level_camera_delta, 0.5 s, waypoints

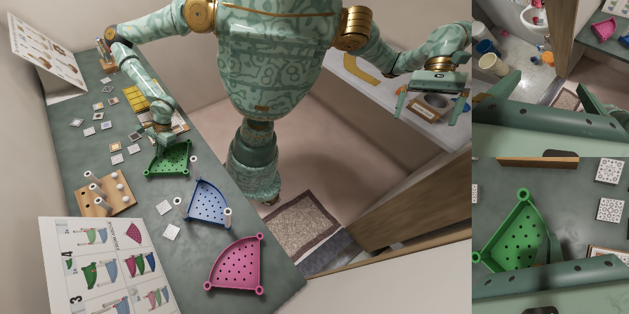R -296 720 496, -25 90 -36, -82 0 58, 3. L 535 414 422, -18 67 -72, -83 29 48, 110. Base. Camera 754, 2 83 56, 100 -3 0

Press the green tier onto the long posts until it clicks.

R503345474500527500497 L500500500
